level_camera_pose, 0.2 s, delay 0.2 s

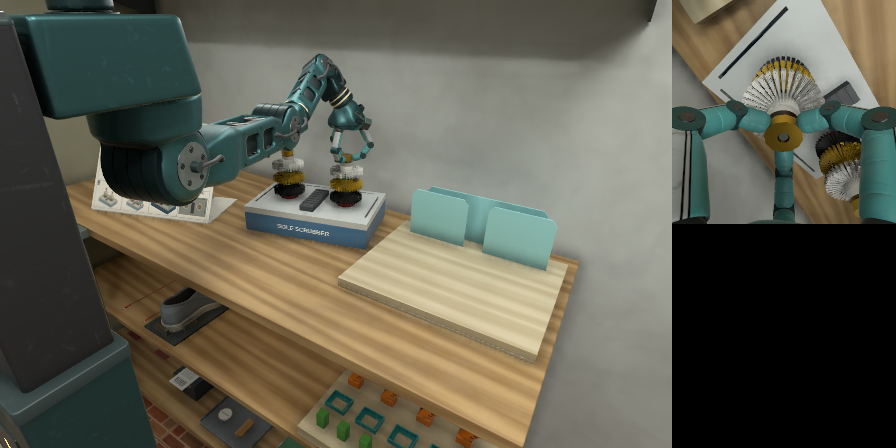R 28 359 1084, 0 100 0, -100 0 -1, 28, tips 0 -22 136, 19 11 135, -20 12 136. Base. Camera 1366, 0 45 89, 100 0 0
R507590521500600500400500499028t500500500i500500500m500500500 B500500500

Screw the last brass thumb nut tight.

R507590521500600500402500481033t500497500i502501500m498501500
